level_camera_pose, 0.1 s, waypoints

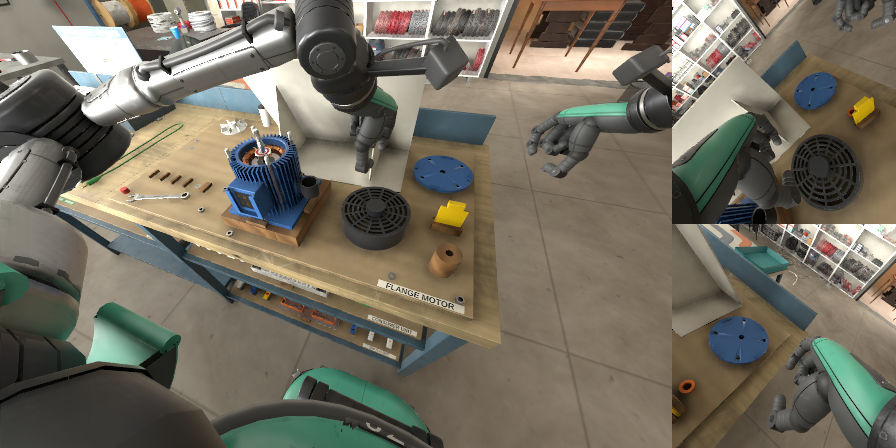R 368 279 361, -23 97 1, 7 1 100, 23, tips 17 20 106, 16 74 108, 7 43 74, -10 40 66, -22 39 60. L 54 234 331, 0 100 -1, -50 -1 -87, 24, tips 17 -20 107, 16 -74 108, 6 -43 74, -10 -40 66, -21 -39 60. Base. Head 21 43. Camera 411, -4 77 63, 100 5 0
R592570340477597501507501600023t500500500i500500500m500500500r500500500l500500500 L514558333500600499450499413024t500500500i500500500m500500500r500500500l500500500 B500500500 E500500

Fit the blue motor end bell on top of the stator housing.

R587582362477597502507500600023m500500499l501500499 L528572341514599497470501405024t500501501m500500499 B500501500
